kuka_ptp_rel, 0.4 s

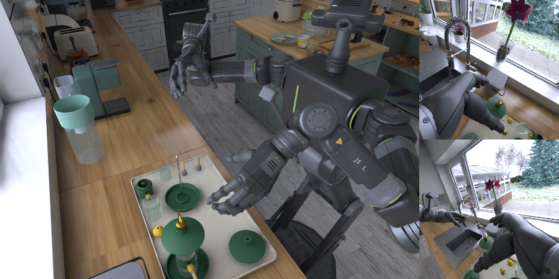R joints 77 44 -32 111 -92 67 -118, 440 -81 470, -3 81 -58, 94 22 26, 96, tips 15 -12 123, 21 106 124, 4 106 125, -13 107 122, -28 104 102. L joints 87 50 -49 108 63 -89 108, 534 203 408, 40 -64 -66, -76 -63 16, 96, tips 15 12 123, 21 -106 124, 4 -106 125, -13 -107 122, -28 -104 102. Torso joints 390. Base. Camera 757 575 860, -36 -69 -62, -87 49 -3

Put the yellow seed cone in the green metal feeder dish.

R: PTP_REL {A1 0.02, A2 0.02, A3 0.01, A4 0.08, A5 -0.01, A6 0.01, A7 0.08}
L: PTP_REL {A1 1.48, A2 -13.28, A3 -6.17, A4 -5.06, A5 -6.76, A6 -0.85, A7 -1.92}
